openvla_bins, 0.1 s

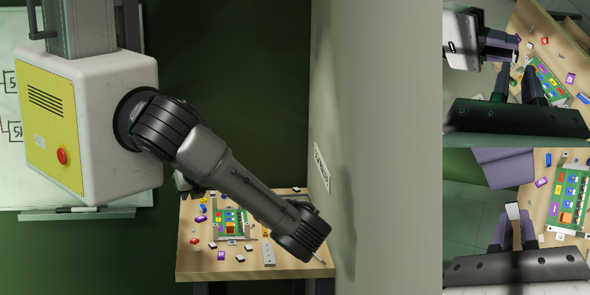R -86 113 1832, -23 46 86, 93 -14 33, 15. L -100 55 1871, 28 89 -36, -26 43 87, 21. Base. Camera 884, -2 -94 -34

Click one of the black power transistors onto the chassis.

128 128 128 128 128 128 27 128 128 128 128 128 128 56 128 128 128
